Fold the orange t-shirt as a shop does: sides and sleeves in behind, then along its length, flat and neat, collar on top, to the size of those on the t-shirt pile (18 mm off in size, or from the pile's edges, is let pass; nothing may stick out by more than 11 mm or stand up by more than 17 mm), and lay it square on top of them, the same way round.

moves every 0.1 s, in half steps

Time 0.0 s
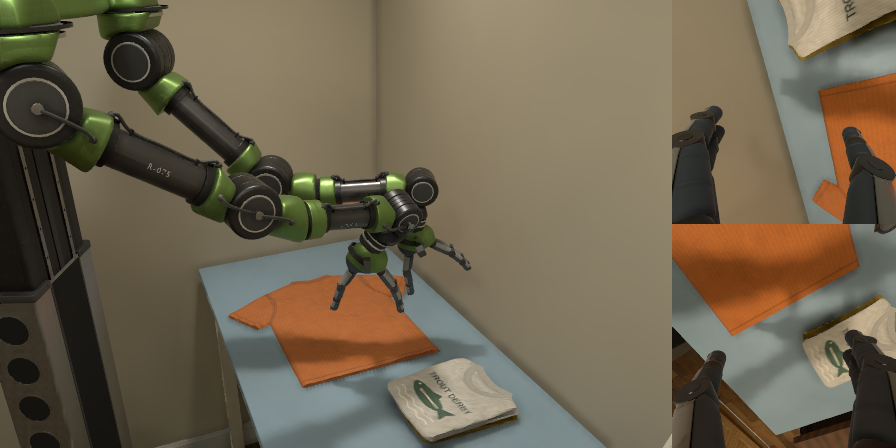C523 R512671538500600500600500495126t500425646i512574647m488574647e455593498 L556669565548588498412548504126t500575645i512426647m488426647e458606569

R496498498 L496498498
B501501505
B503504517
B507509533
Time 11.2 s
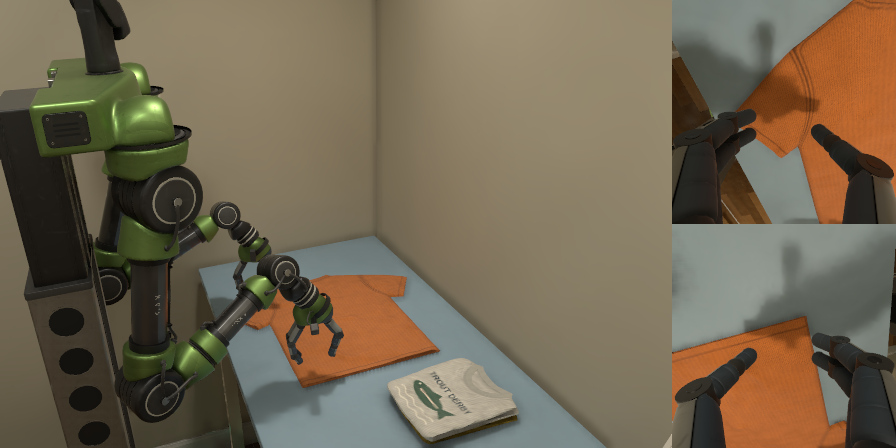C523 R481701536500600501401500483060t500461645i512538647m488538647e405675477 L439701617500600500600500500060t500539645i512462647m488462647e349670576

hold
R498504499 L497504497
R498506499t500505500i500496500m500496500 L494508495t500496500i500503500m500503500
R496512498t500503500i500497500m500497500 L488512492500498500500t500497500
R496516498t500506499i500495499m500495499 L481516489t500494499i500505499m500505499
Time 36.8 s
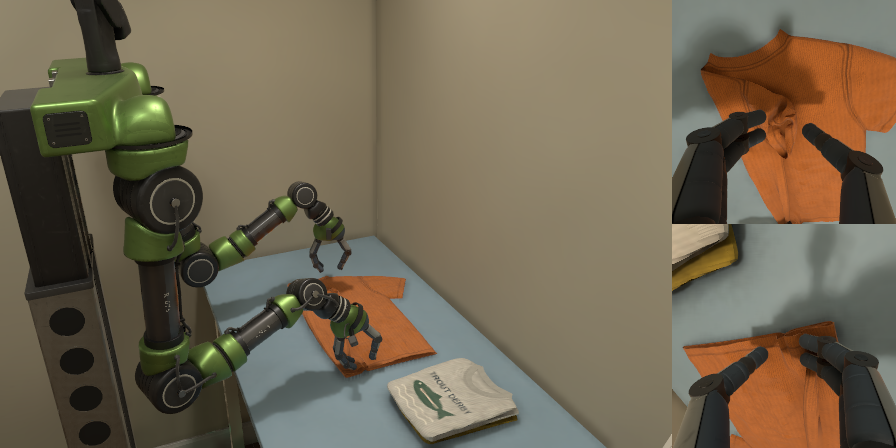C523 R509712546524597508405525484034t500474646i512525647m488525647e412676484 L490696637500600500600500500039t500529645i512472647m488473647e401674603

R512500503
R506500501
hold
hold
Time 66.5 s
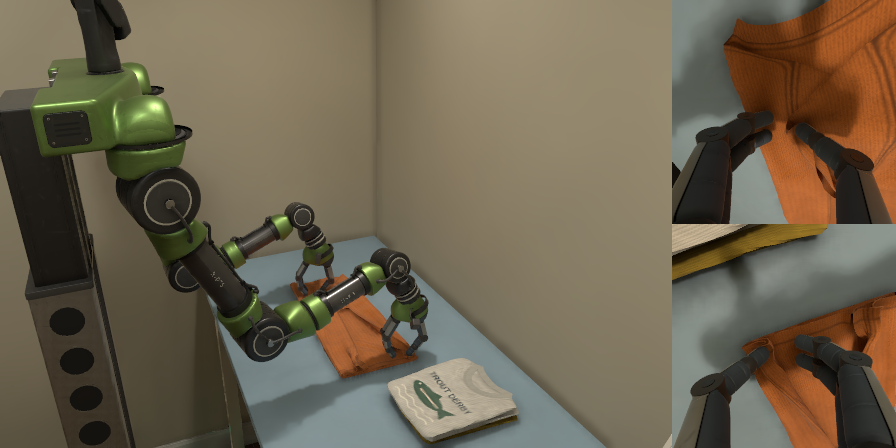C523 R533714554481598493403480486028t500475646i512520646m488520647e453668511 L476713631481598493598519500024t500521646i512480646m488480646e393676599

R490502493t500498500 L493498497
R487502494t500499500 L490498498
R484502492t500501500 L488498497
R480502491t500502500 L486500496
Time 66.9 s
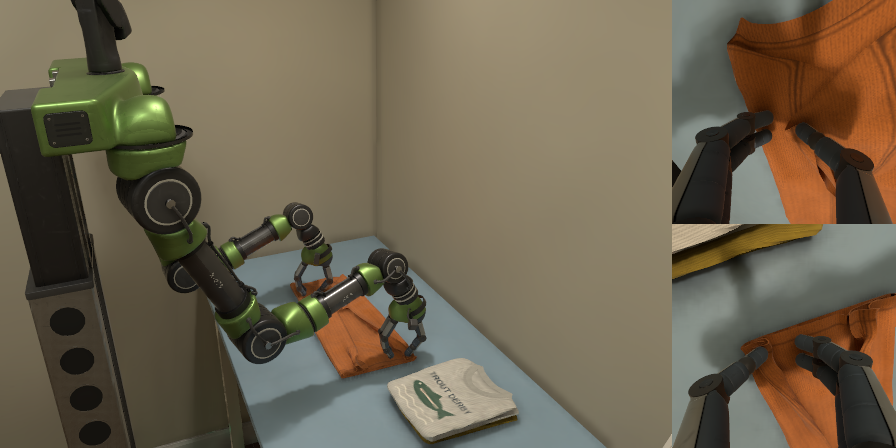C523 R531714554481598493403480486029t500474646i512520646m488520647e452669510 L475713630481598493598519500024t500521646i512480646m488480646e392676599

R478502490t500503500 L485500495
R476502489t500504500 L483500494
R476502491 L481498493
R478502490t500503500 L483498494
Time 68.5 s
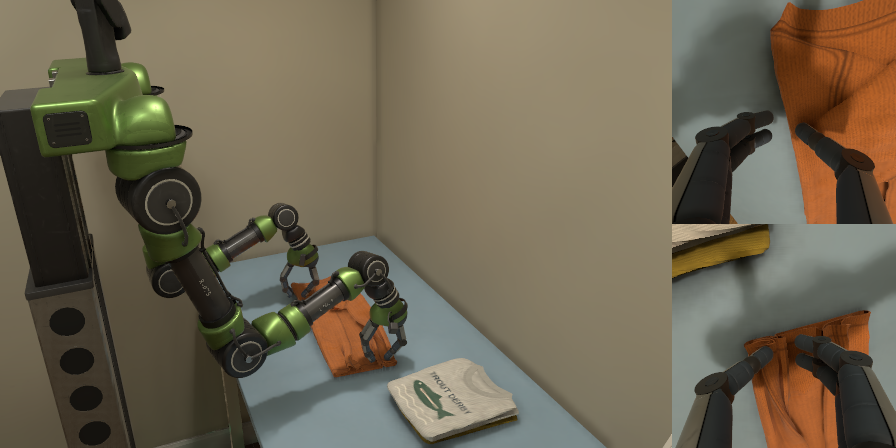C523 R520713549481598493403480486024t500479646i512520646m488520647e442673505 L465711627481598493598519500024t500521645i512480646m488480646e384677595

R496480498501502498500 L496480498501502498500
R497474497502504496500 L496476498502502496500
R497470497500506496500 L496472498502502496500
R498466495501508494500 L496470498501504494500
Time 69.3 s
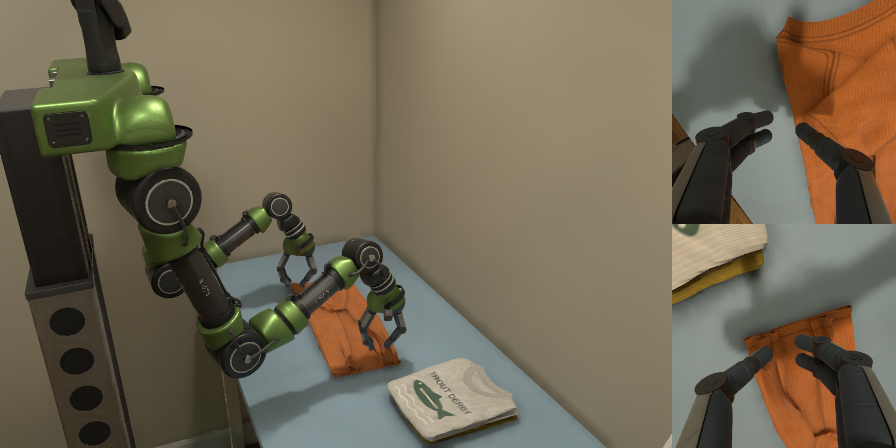C523 R519703549486599495401486493024t500479646i512520646m488520647e442673505 L465702627486599495599513496024t500521646i512480646m488480646e383677595

R498462495501508494500 L498464499503504495500
R500468496501508494500 L498468499503504495500
R500474496 L498474499
R499480497502504496500 L498482499502502496500
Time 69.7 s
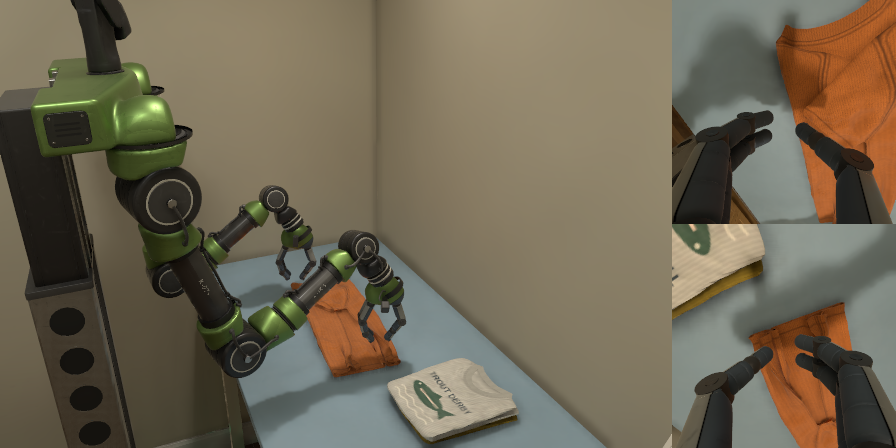C523 R519697548489599496401489498024t500479646i512520646m488520647e442673505 L465697627489599496599510494024t500521646i512480646m488480646e383677595

R499486497501504498500 L499488497
hold
R498496499
L498498499
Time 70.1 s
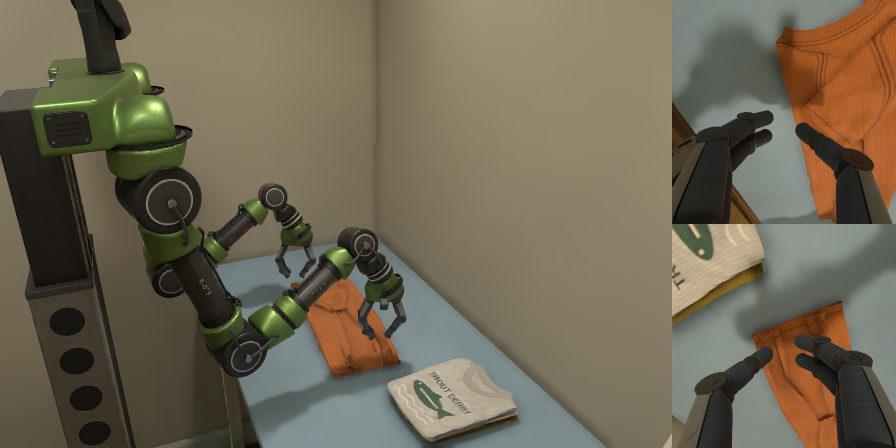C523 R519695548490599497400490500024t500479646i512520646m488520647e442673505 L465695627490599497599509493024t500521646i512480646m488480646e384677595

hold
hold
B501503500
B506511500
B512522500
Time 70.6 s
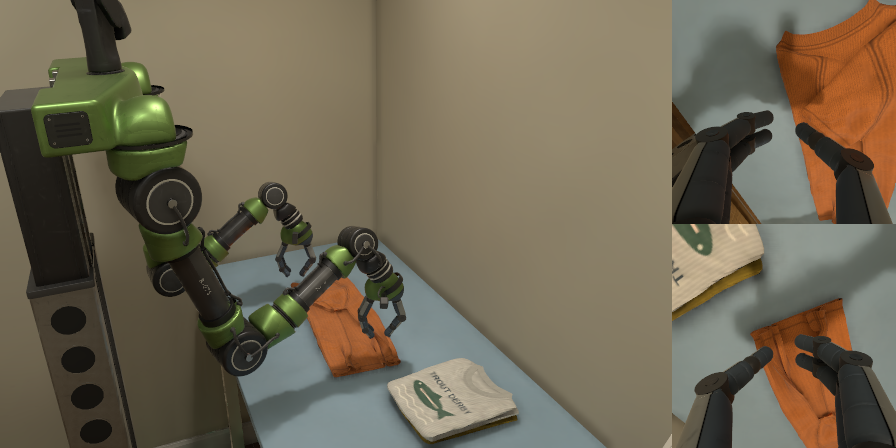C523 R520695550490599497400490500024t500479646i512520646m488520647e442673507 L465694629490599497599509493024t500521646i512480646m488480646e384677597

B519534499
B524543499
B528551499
B529555499
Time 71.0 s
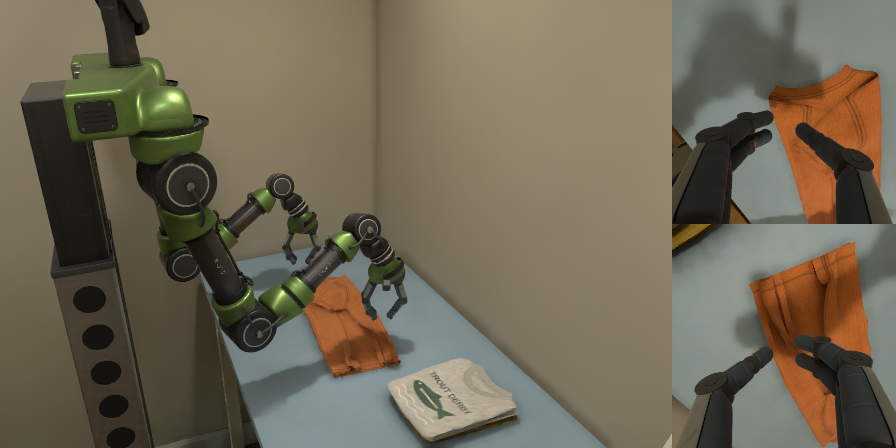C523 R523695569490599497400490500024t500479646i512520646m488520647e445673527 L468695648490599497599510493024t500521646i512480646m488480646e387677616

B530556499
B530555499
B528551499
B525545499
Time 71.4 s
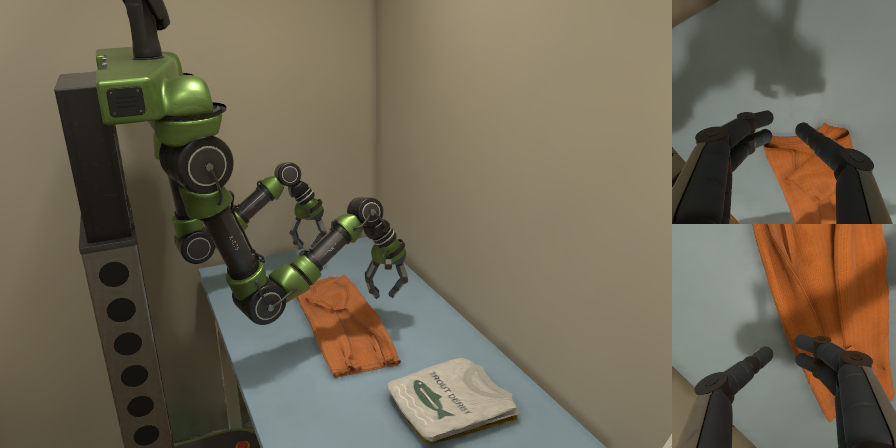C523 R527695598490599496400490500024t500479646i512520646m488520647e448673552 L472695677490599496599509493024t500521646i512480646m488480646e391677642

B520537500
B514527500
B508515500
hold
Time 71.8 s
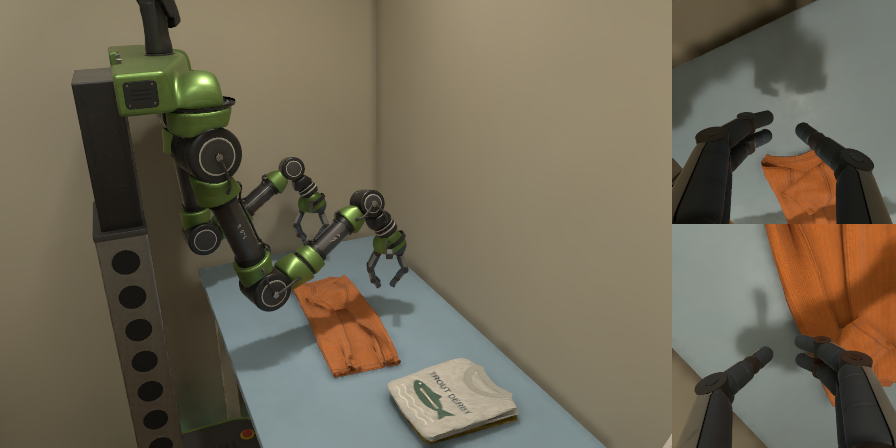C523 R528695609490599496400490500024t500479646i512520646m488520647e450673566 L474695689490599496599509493024t500521646i512480646m488480646e393677656

hold
hold
hold
hold
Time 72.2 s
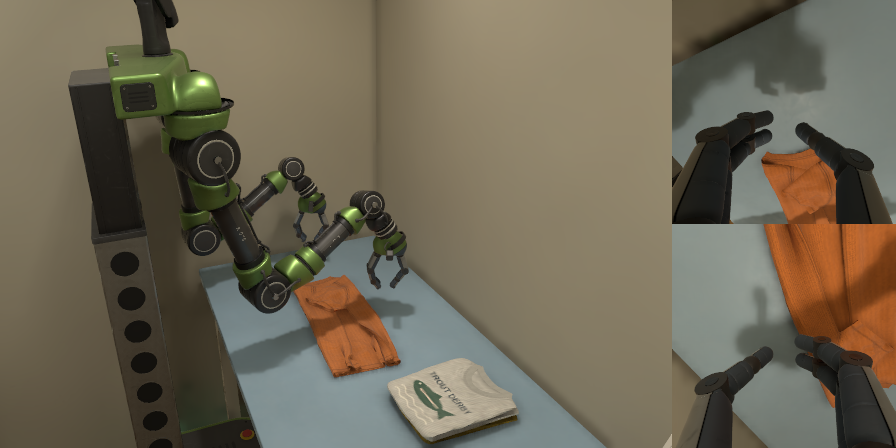C523 R528695608490599497400490500024t500479646i512520646m488520647e450673566 L474695687490599497599509493024t500521646i512480646m488480646e393677656

hold
hold
hold
hold
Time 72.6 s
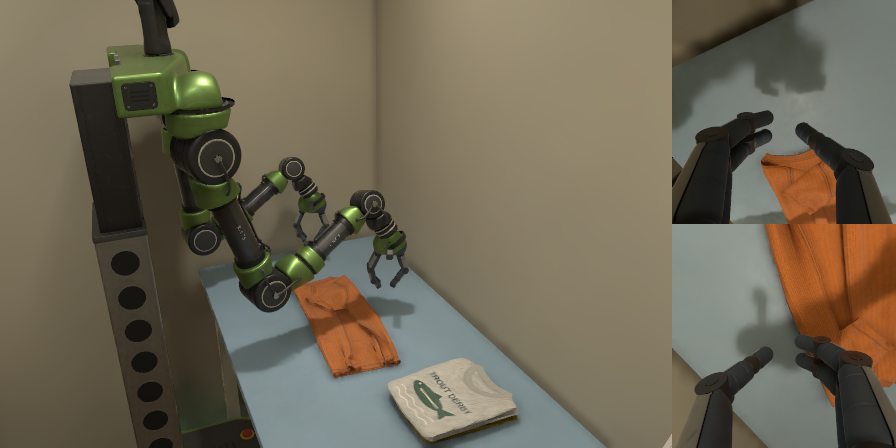C523 R528695608490599497400490500024t500479646i512520646m488520647e451673566 L474695688490599497599509493024t500521646i512480646m488480646e393677656

R499494497 L499494497
R498482499e502484501 L498484499e502484501
R500464500e502466501 L500466500e502466501
R500448500e502450501 L498448499e504450502
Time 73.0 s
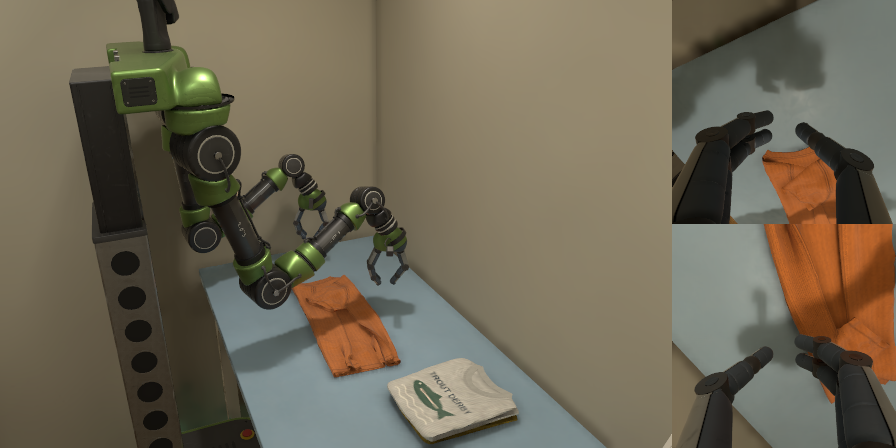C523 R528692608490599497400490500024t500479646i512520646m488520647e451671566 L474692688490599497599509493024t500521646i512480646m488480646e393675656

R498438499e504444502 L498438499e505446503
R498438499e504444502 L498436499e505446503
R498444499e502446501 L498444499e502446501
R498460499e498452499 L498460499e496452498
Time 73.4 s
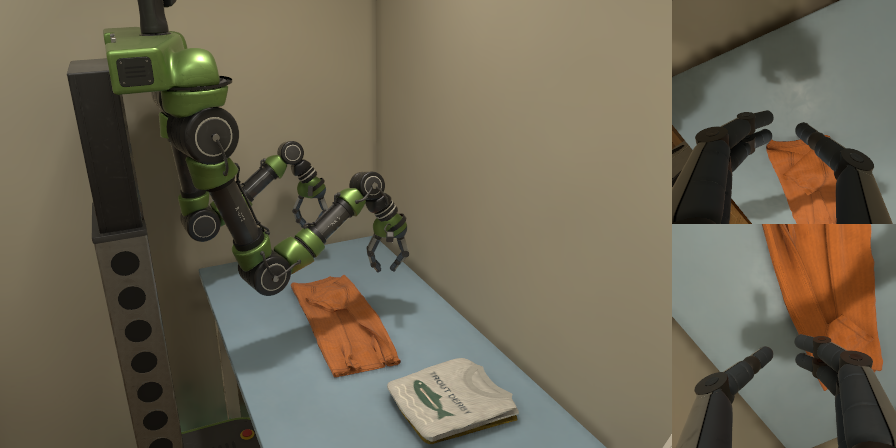C523 R528682608490599497400490500024t500479646i512520646m488520647e451661566 L474681688490599497599509493024t500521646i512480646m488480646e393666656

R498480499
hold
hold
hold
hold
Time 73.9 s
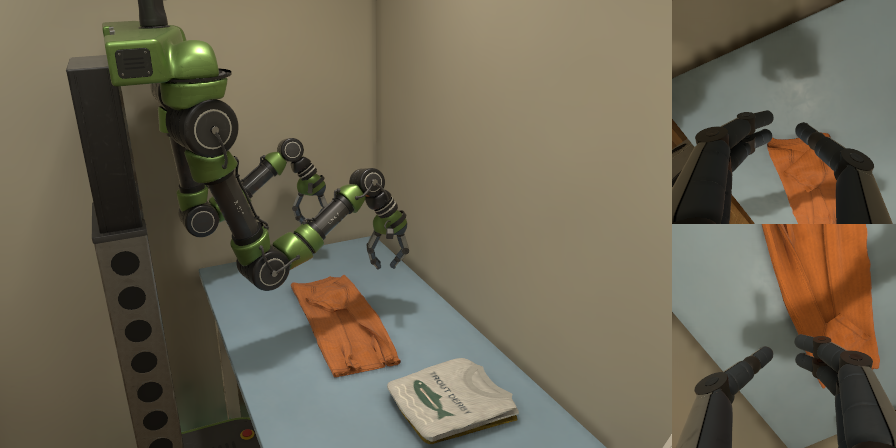C523 R528680608490599497400490500024t500479646i512520646m488520647e451658566 L474680688490599497599510493024t500521646i512480646m488480646e393662656

R496498500t500499500m500501500
R491500505500498500500t500497500i500502500m500503500
R482504509501496498500
R475508517501494498500t500496500i500504500m500504500
R465512523501494498500t500496500i500504500m500504500
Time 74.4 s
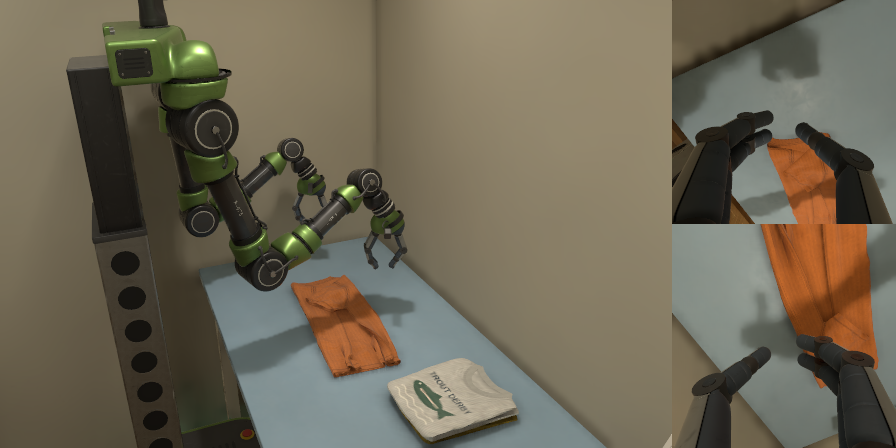C523 R526681610491600497400491498029t500476646i512522647m488523647e449658566 L474680688490599497599509493024t500521646i512480646m488480646e393662656

R457516531501492498500i500504500
R449520538502490496500t500495500i500506500m500505500
R443522542502488496500i500504500
R439524547503488497500t500493500i500507500m500507500
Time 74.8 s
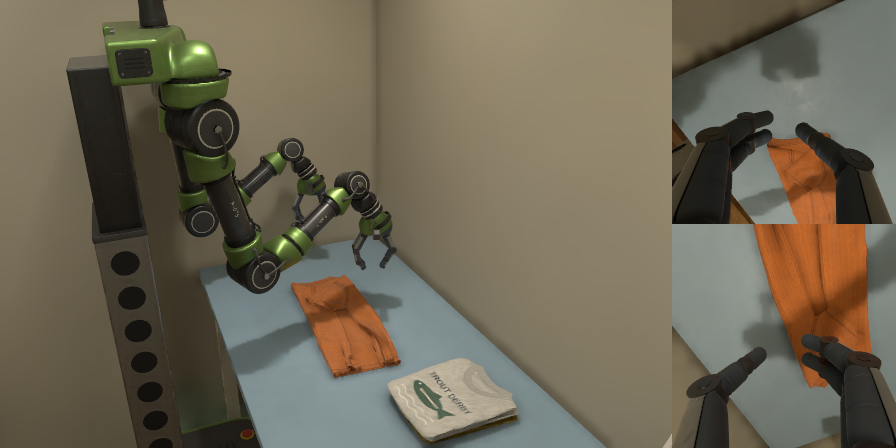C523 R519684616493600496401492493039t500471646i512528647m488527647e444659565 L474680688490599497599509493024t500521646i512480646m488480646e393662656

R436524548503488497500t500497500i500503500m500504500
R437526546503488497500t500492500i500508500m500508500
R438526544502488496500t500497500i500504500m500503500
R440526543502488496500t500492500i500508500m500508500
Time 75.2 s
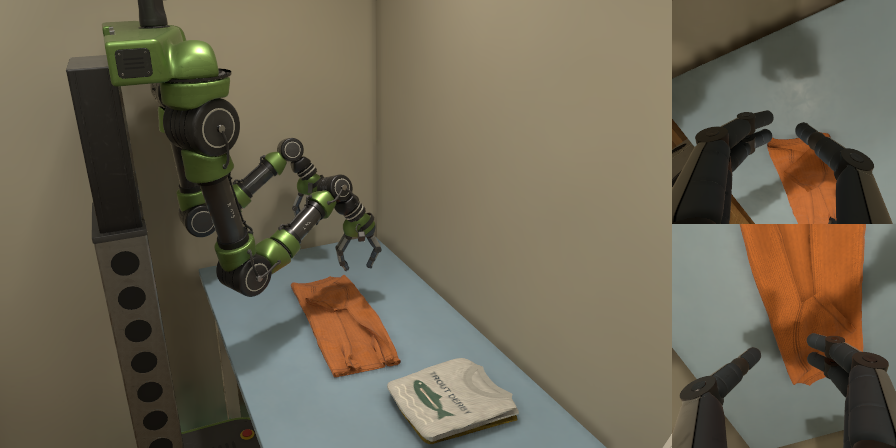C523 R508689624495600497401494486052t500465646i512534647m488534647e439660563 L474680688490599497599509493024t500521646i512480646m488480646e393662656

R442526544503488497500t500497500i500503500m500503500
R443526542503488497500t500492500i500508500m500509500
R444526540503488497500t500497500i500504500m500504500
R447526539503488497500t500492500i500508500m500508500
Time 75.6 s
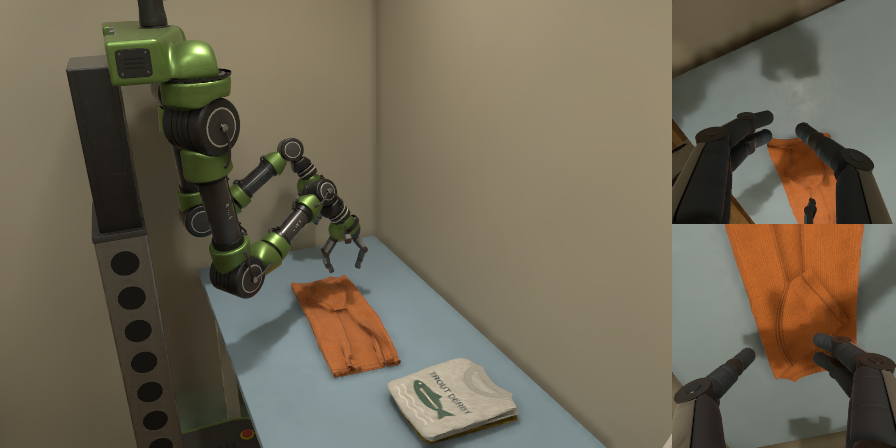C523 R500693631497600498402496480063t500459646i512540647m488540647e435661562 L474680688490599497599509493024t500521646i512480646m488480646e393662656

R447526537503490499500t500496500i500504500m500503500
R450526536501490498500t500492500i500508500m500508500
R451526535501490498500t500496500i500504500m500504500
R456526533502490496500t500493500i500507500m500507500
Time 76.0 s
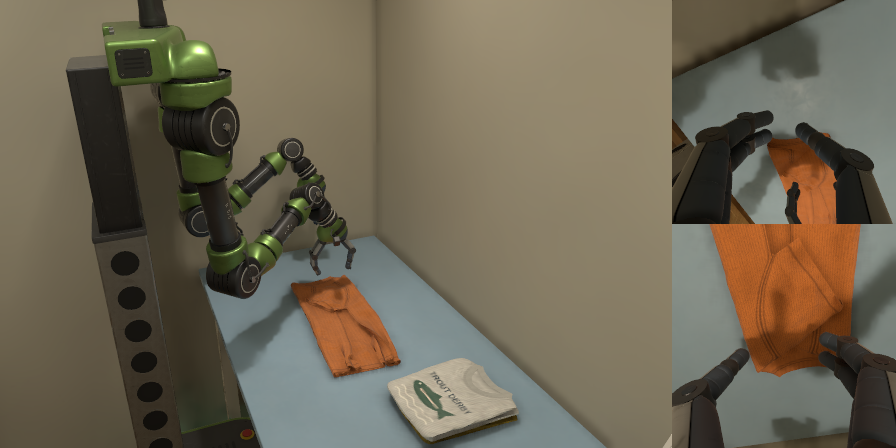C523 R491698639498600499404498473079t500451646i512547647m488547647e433661561 L474680688490599497599509493024t500521646i512480646m488480646e393662656

R460524530503492497500t500496500i500504500
R465522523503494499500t500495500i500505500m500505500
R471520520503494499500i500504500m500504500
R478516514
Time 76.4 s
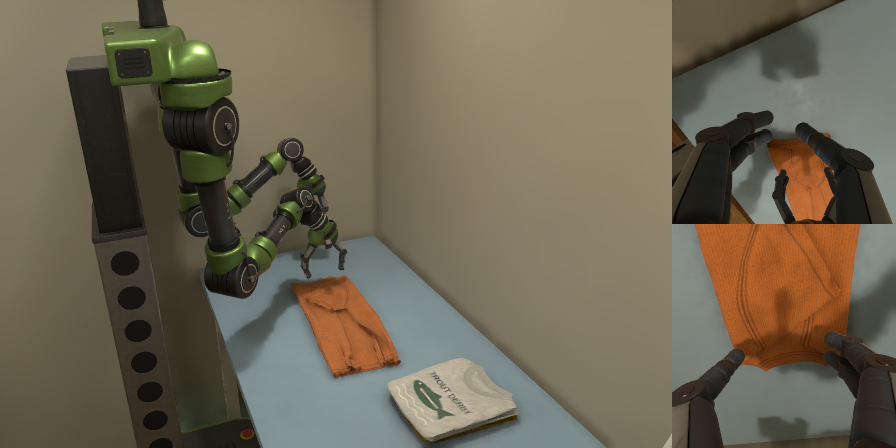C523 R485702644500600500405500469089t500446646i512552647m488552647e432661561 L474680688490599497599509493024t500521646i512480646m488480646e393662656

R484514510
R490508507
R494504504
R496502500500498500500
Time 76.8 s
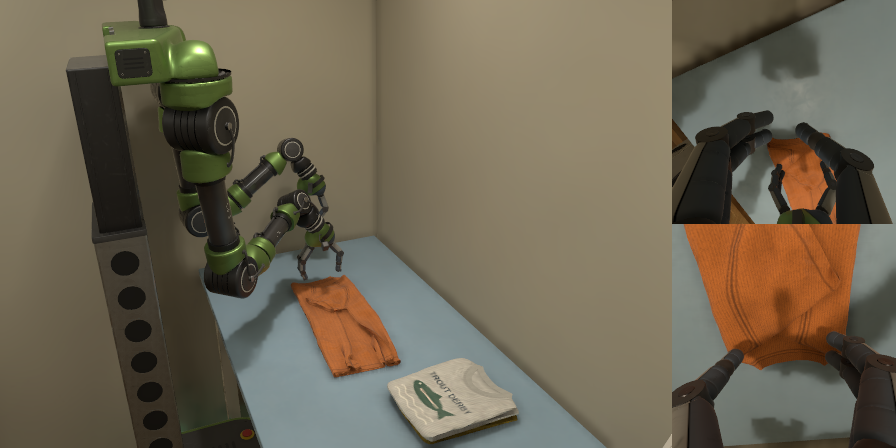C523 R483704645500600500405500468091t500446646i512554647m488554647e432661561 L474680688490599497599509493024t500521646i512480646m488480646e393662656

hold
hold
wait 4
R501500498
hold
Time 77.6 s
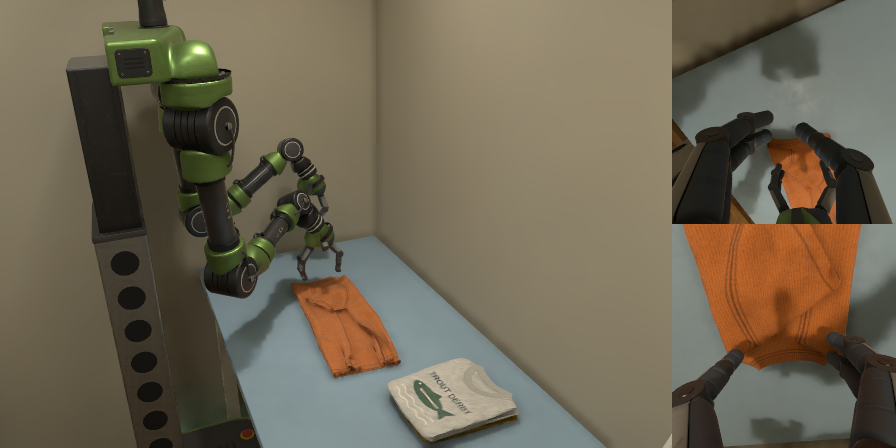C523 R483705645500600500406500467091t500446646i512554647m488554647e432661561 L474680688490599497599509493024t500521646i512480646m488480646e393662656

hold
R499498497
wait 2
R499502497
R498504499
R499510497
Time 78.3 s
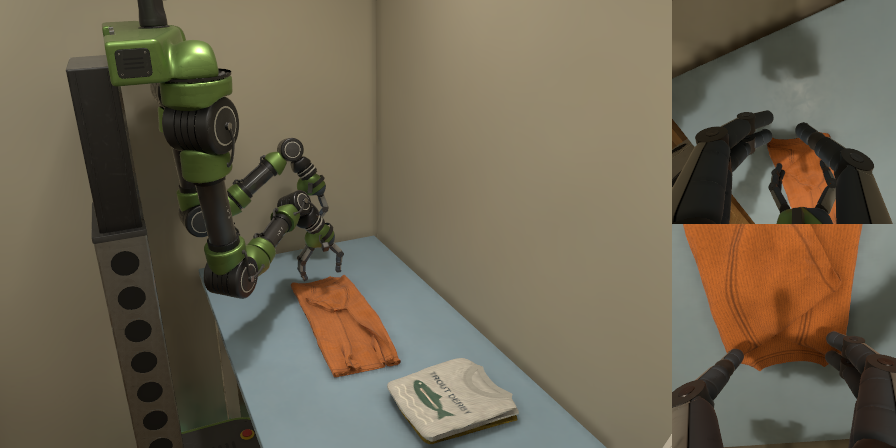C523 R483705645500600500406500467091t500446646i512554647m488554647e432661561 L474680688490599497599509493024t500521646i512480646m488480646e393662656

R499514497
R499518497
R499520497
R499520497
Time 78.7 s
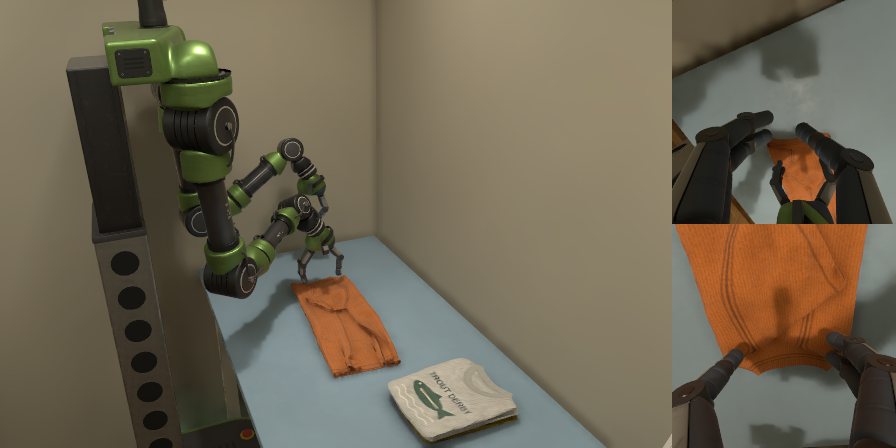C523 R483708645500600500406500467091t500446646i512554647m488554647e432661561 L474680688490599497599509493024t500521646i512480646m488480646e393662656

R499522497
R499522497500498500500
R501520498
R499520497
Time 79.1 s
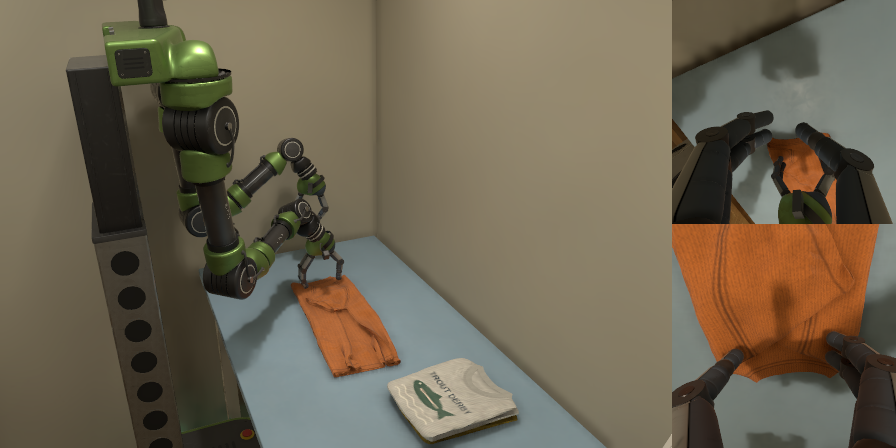C523 R483712645500600500406500466091t500446646i512554647m488554647e432661560 L474680688490599497599509493024t500521646i512480646m488480646e393662656

R499518497
R498514499
R498510499
hold
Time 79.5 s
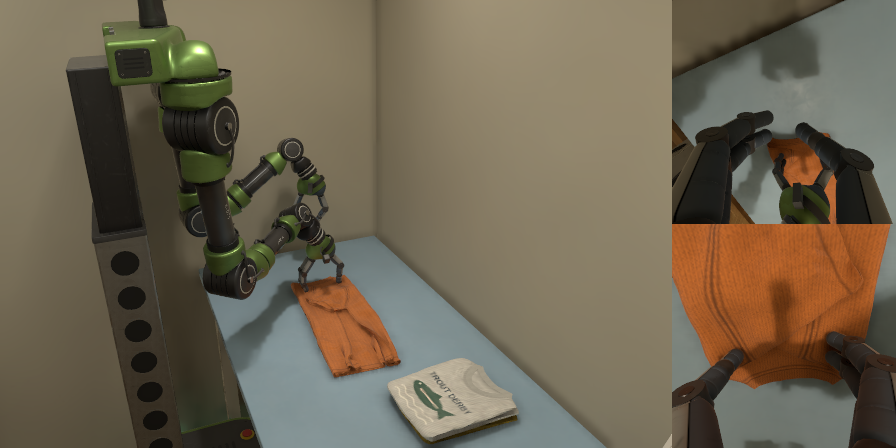C523 R483714645500600500406500466091t500446646i512554647m488554647e432661560 L474680688490599497599509493024t500521646i512480646m488480646e393662656

hold
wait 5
R499500497499500502500t500497500i500503500m500503500
R497500497499498502500t500495500i500505500m500505500
hold
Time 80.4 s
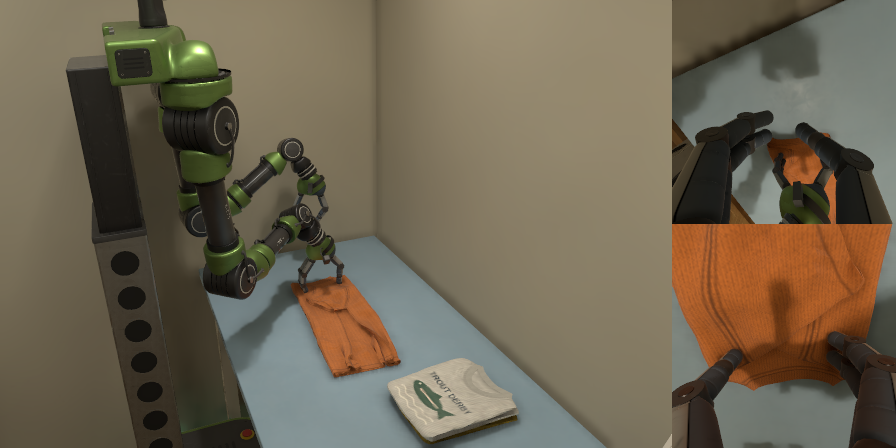C523 R483715645499600499406499466096t500443646i512556647m488556647e432661560 L474680688490599497599509493024t500521646i512480646m488480646e393662656

R496500498t500495500i500504500m500504500
R495500497
Rt500496500i500504500m500504500
R495500497
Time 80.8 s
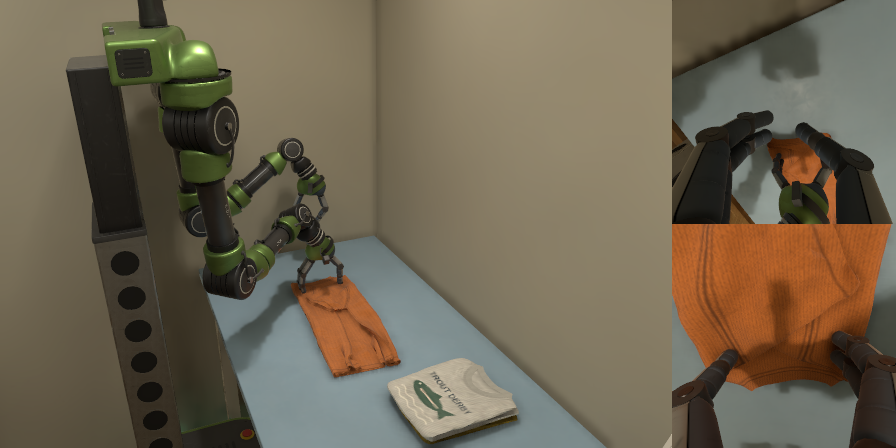C523 R482715645499600499406499465104t500439646i512560647m488560647e432661560 L474680688490599497599509493024t500521646i512480646m488480646e393662656

R495500497t500496499i500505499m500505499
hold
R495500496
Rt500499500i500501500m500501500
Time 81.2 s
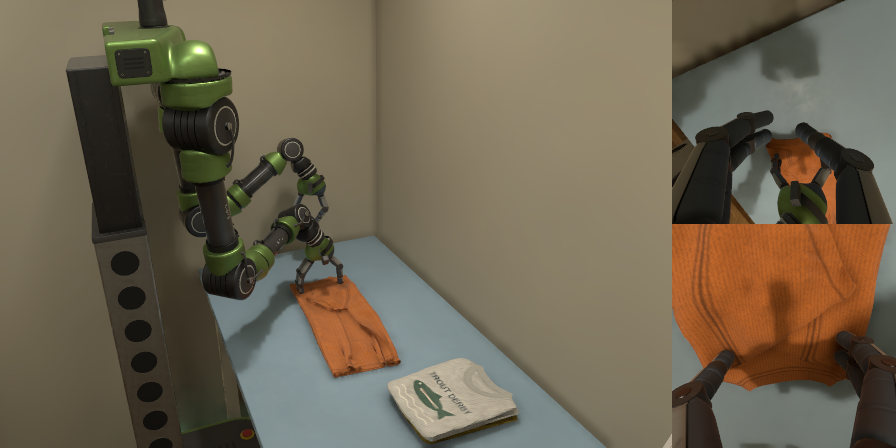C523 R482715644499600499406499465112t500435645i512564646m488564646e431661559 L474680688490599497599509493024t500521646i512480646m488480646e393662656

hold
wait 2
R498500499t500498500i500501500m500502500
R496502498t500496500i500503500m500504500
R495502497502502501500i500503500
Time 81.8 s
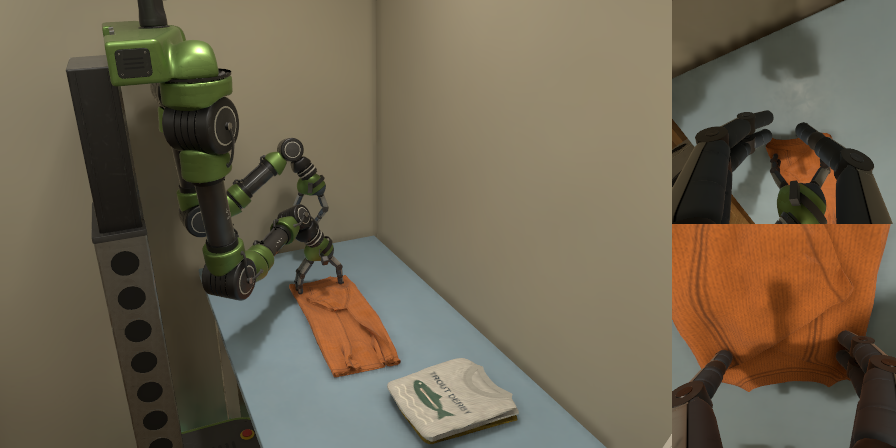C523 R481715644499600499406499465117t500432645i512567646m488567647e431661559 L474680688490599497599509493024t500521646i512480646m488480646e393662656

Rt500497500i500503500m500503500
R495500497t500497500i500503500m500503500
Rt500495500i500504500m500504500
R495500497t500495500
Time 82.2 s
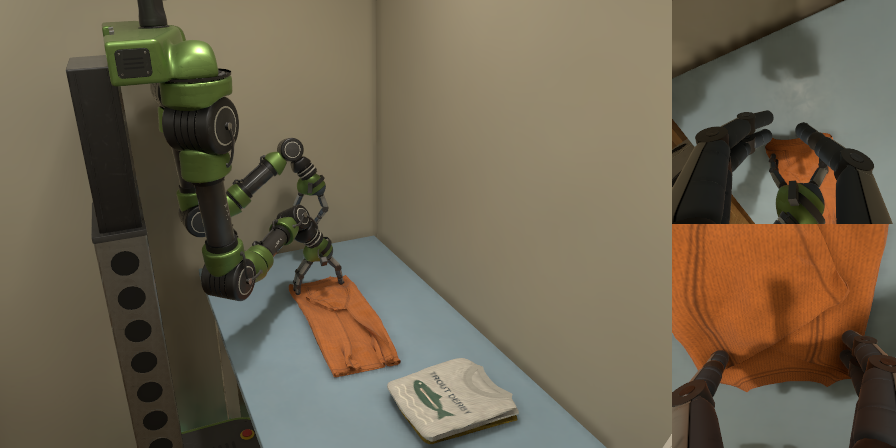C523 R481716644499600500406499466126t500427645i512571646m488571647e431662559 L474680688490599497599509493024t500521646i512480646m488480646e393662656

Rt500495500i500503500m500503500
R495498496t500496499i500503500m500503500
Rm500502500
R496500498t500498500
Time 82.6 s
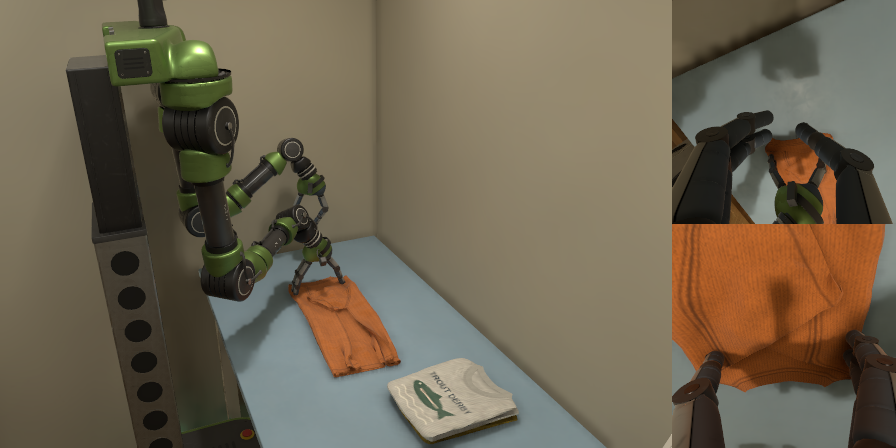C523 R480716644499600500406499466126t500423645i512574646m488574647e431662558 L474680688490599497599509493024t500521646i512480646m488480646e393662656

Rt500499500
R498500499
Rt500501500
Rt500502500
hold
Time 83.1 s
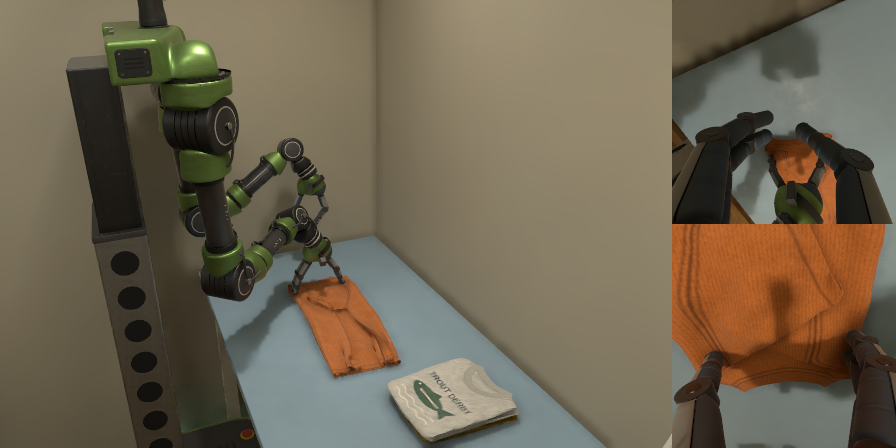C523 R480716644499600500406499466126t500423645i512574646m488574647e431662558 L474680688490599497599509493024t500521646i512480646m488480646e393662656

Rt500502501
R499498497t500502501
R499494497501500498500
R498492499
R498488499499498497500
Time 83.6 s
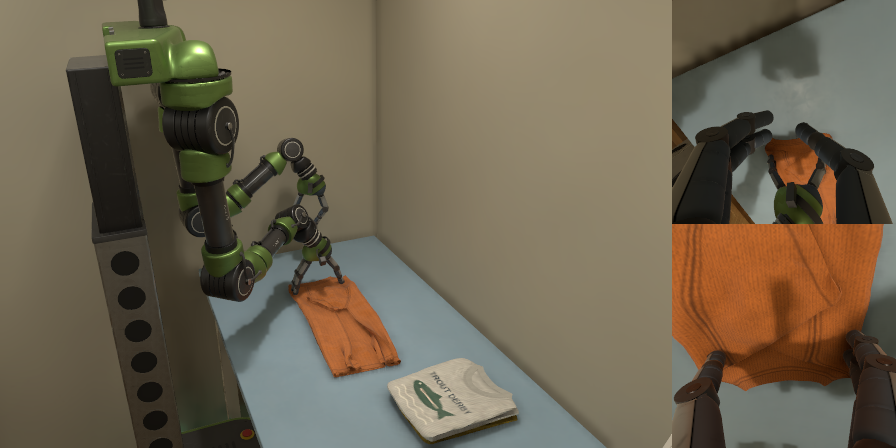C523 R480715644499600500406499466126t500425646i512574646m488574647e431662558 L474680688490599497599509493024t500521646i512480646m488480646e393662656

R498484499
R499478497
R499476497501500498500
R500474496i500499500
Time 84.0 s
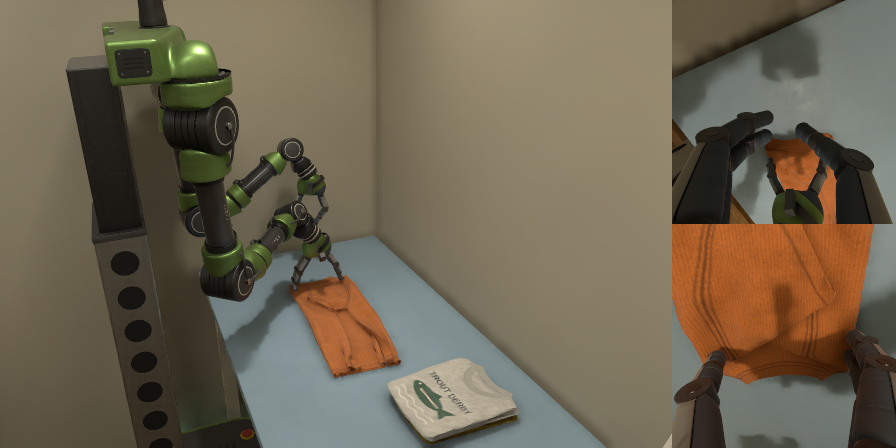C523 R480712644500600500406500465126t500425646i512574646m488574647e431662558 L474680688490599497599509493024t500521646i512480646m488480646e393662656

R501472494
R504470486t500502501i500497501m500498501
R508466477500502500500t500509503i500493503m500493503
R514464465t500504500i500495500m500495500
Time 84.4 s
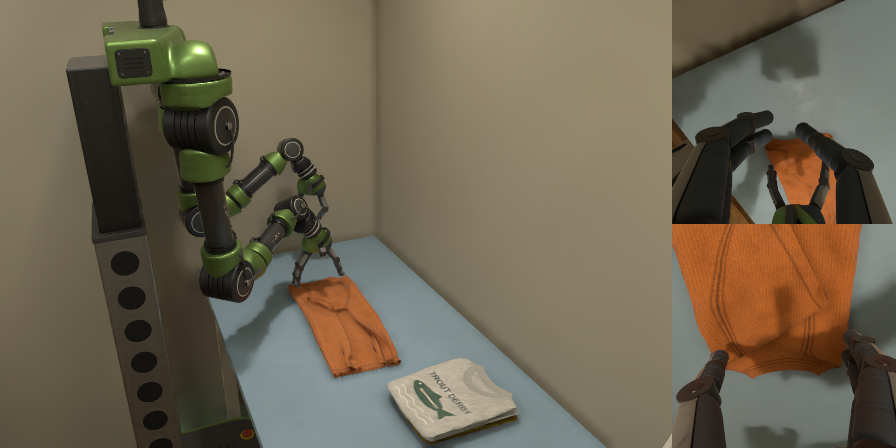C523 R481706641500600500406500466123t500430647i512570648m488571648e430662557 L474680688490599497599509493024t500521646i512480646m488480646e393662656

R517464455500504500500
R520464448t500500498i500499499
R523466445500504500500t500502499i500497499m500498499
R523470445t500503499i500496499m500496499
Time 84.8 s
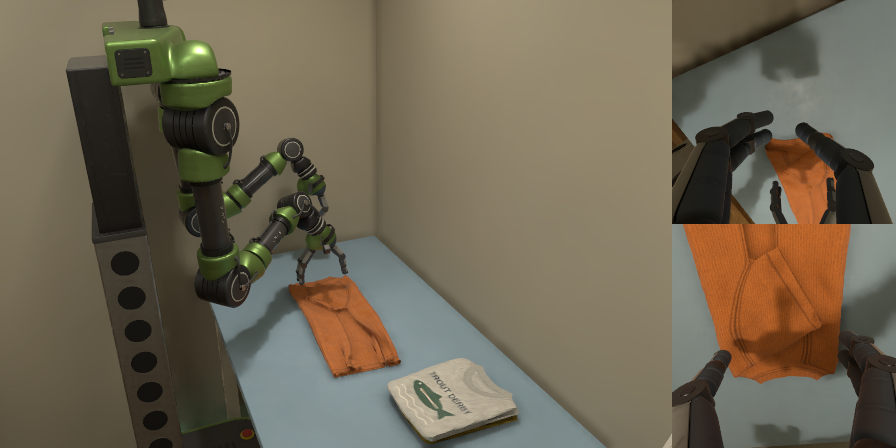C523 R485701633500600500405500468117t500432646i512566647m488567647e429662553 L474680688490599497599509493024t500521646i512480646m488480646e393662656

R522476448500504500500t500504500i500496500
R521480450t500504500i500496500m500496500
R521484450498504499500t500504500m500496500
R521484450t500504500i500496500m500495500
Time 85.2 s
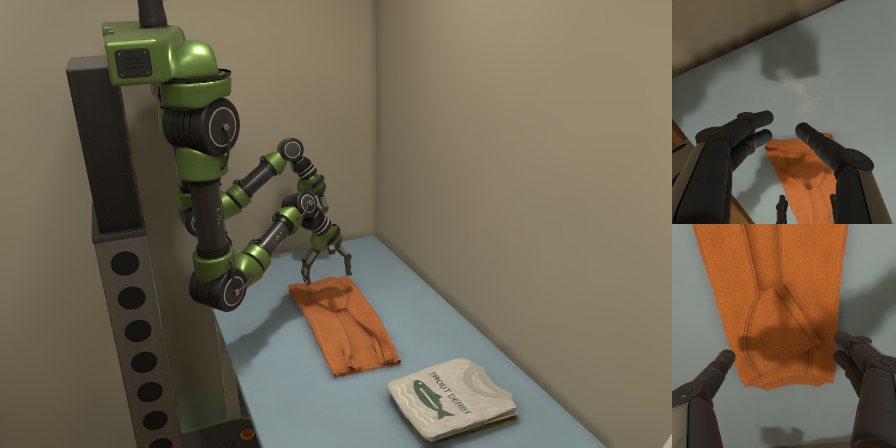C523 R489697624500600500405500470108t500437646i512561647m488562647e426662549 L474680688490599497599509493024t500521646i512480646m488480646e393662656

R519486449t500504500i500497500
R519488449500502500500t500504500i500496500m500496500
R521490450t500504501i500496501m500496501
R517494453500504500500t500512501i500490501m500490501
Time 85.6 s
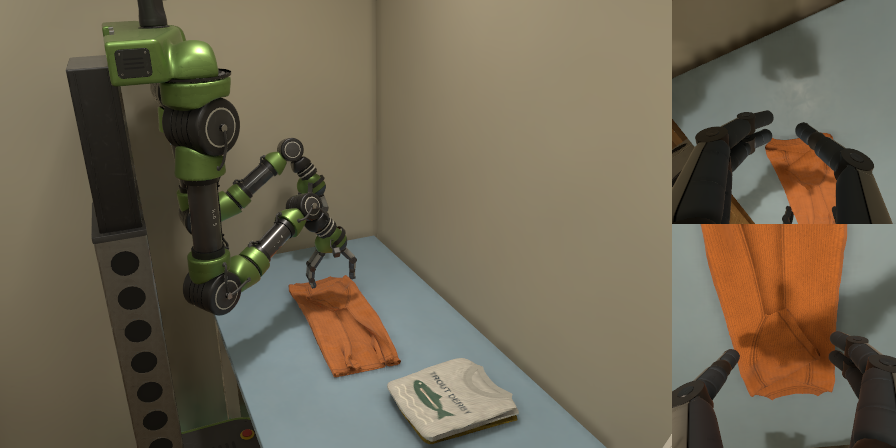C523 R492695616500600500404500471098t500442646i512557647m488557647e424662545 L474680688490599497599509493024t500521646i512480646m488480646e393662656

R516494461t500501500i500498500m500498500
R512496470t500508500i500493500m500493500
R507498479t500496498i500503499m500504499
Rt500497499
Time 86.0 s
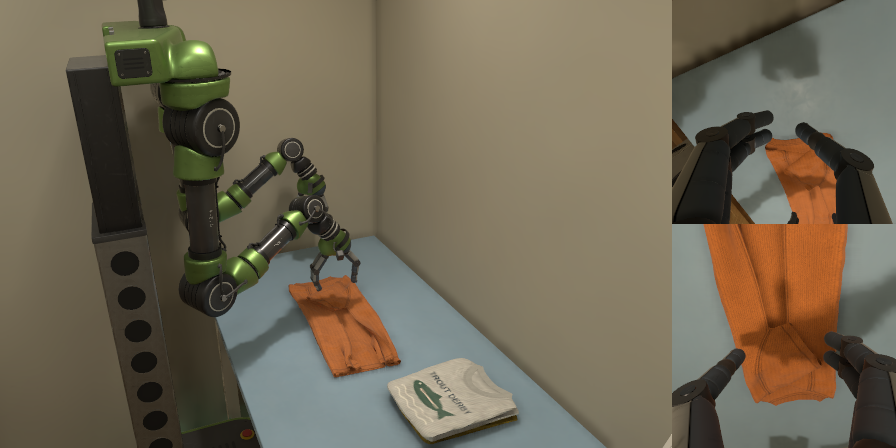C523 R494695611500600500404500472089t500446646i512553647m488553647e422661544 L474680688490599497599509493024t500521646i512480646m488480646e393662656

R501500494
Rm500502500
hold
Ri500501500
hold
Rt500501500i500499500m500499500 L499500497
R497498497500502500500i500499500 L500500496
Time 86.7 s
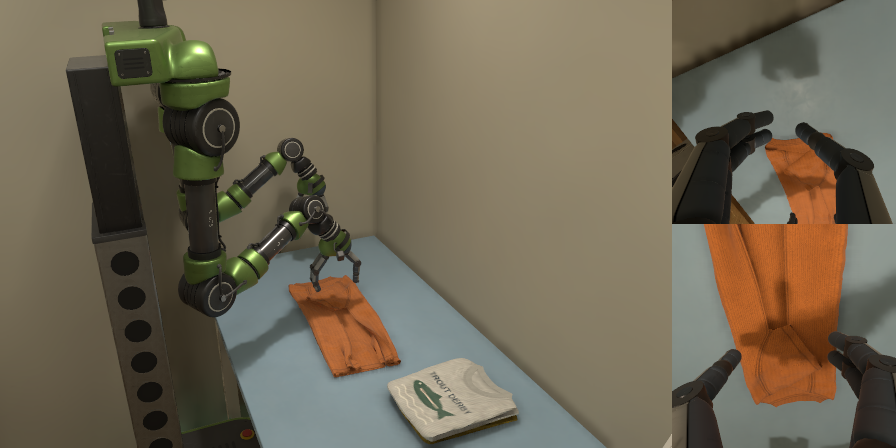C523 R494695611500600500404500472095t500443646i512555646m488556646e421661544 L474680687490599497599509493024t500521646i512480646m488480646e393662656

R499498493 L502500492500502500500
R498498486500506500500t500505500i500496500m500496500 L507498485501506498500
R498498477500510500500t500502500i500497500m500497500 L510498478499508497500
R497500468501514498500t500505500i500496500m500496500 L515500467499510497500
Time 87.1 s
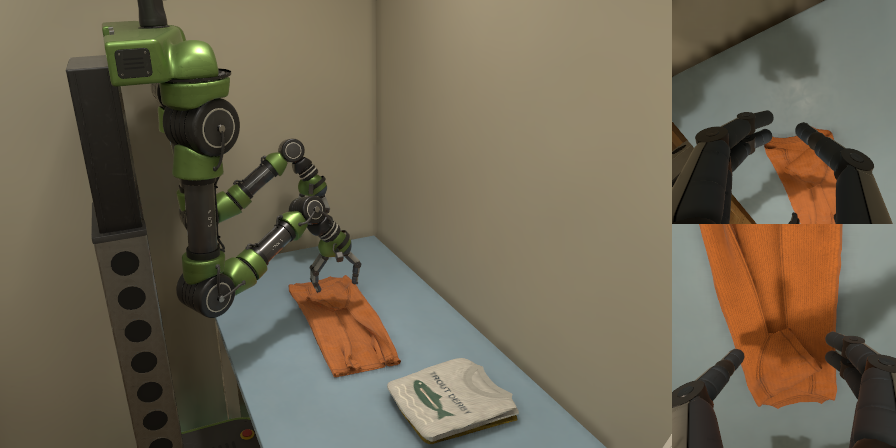C523 R494695608500600500403500476089t500446645i512553646m488553646e420661543 L475680685491600497599509490024t500521646i512480646m488480646e393662656

R497500459501516498500t500502500m500497500 L518500460499512497500
R496500452500520500500t500505500i500496500m500496500 L524502449500516496500
R497500446500522500500t500503500m500496500 L530502441500520496500
R497500439500526500500t500505500i500496500m500496500 L534504432501522494500
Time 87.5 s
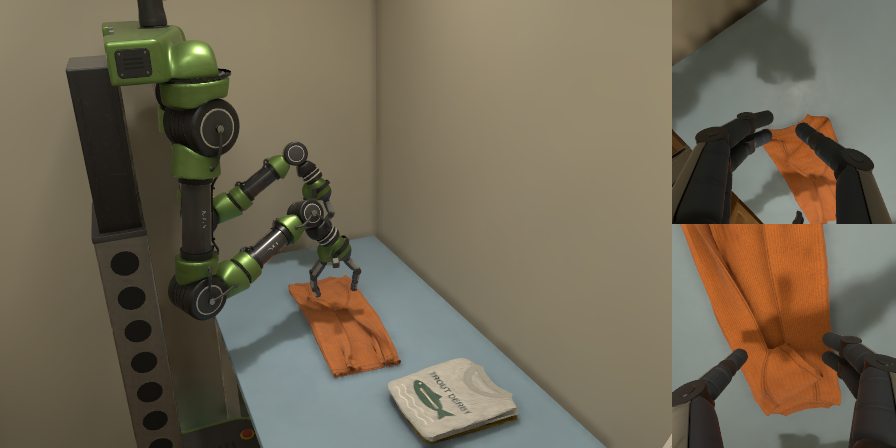C523 R494695600500600500401500487081t500451645i512549646m488549646e417661540 L480681676493600498598507480024t500521646i512480646m488480646e393662656

R497500435500528500500t500512499i500491500m500491500 L537504425501524494500
R496500432500530500500t500502500i500498500m500498500 L537504420501526494500
R497502430500532500500t500509500i500492500m500491500 L538506418501526494500
R496502432498530499500t500499500i500499500m500498500 L539506417500526496500
